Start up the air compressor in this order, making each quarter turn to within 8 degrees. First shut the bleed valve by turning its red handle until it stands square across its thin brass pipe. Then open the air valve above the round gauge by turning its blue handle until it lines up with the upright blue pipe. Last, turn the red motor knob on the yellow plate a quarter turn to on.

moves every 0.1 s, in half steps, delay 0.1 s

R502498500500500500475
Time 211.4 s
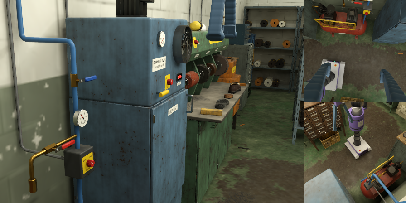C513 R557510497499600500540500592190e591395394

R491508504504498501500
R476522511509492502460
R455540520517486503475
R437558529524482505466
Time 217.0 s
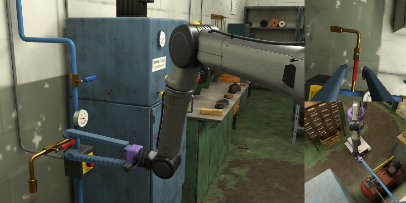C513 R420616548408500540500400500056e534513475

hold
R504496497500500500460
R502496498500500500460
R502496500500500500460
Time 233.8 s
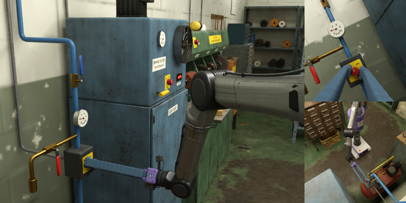C513 R438646567409500541532560573031e551546483

R502496498425500534500
R502496498425500534500
R502496498427500531500
R502496498440500527500
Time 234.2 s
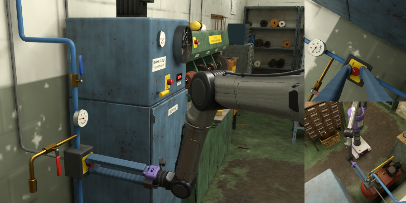C513 R438646567409500541512595528031e550546483

R502496498457500519500
R502496498478500511500
hold
hold
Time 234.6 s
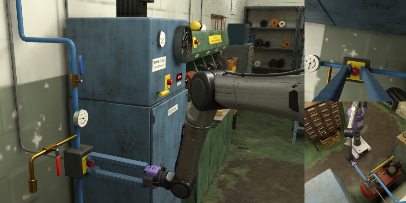C513 R438646567409500541500600501031e550546483

hold
hold
hold
hold
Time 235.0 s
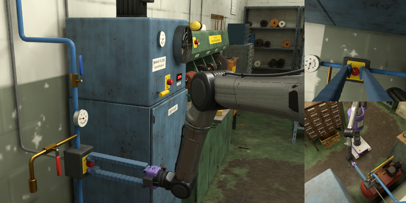C513 R438646567409500541500600501031e550546483

hold
hold
R502496500
hold
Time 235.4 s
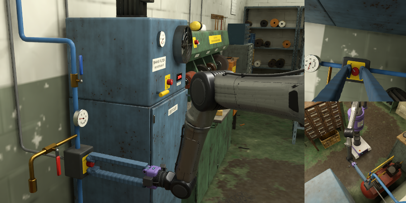C513 R438646567409500541500600501031e550546483

hold
hold
R502496500500500500539
hold
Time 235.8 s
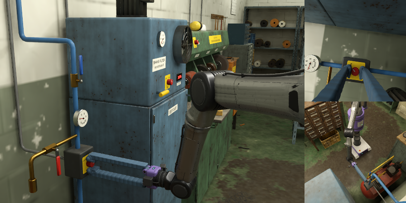C513 R438646567409500541500600502031e550546483

hold
hold
R507496496
R524496489
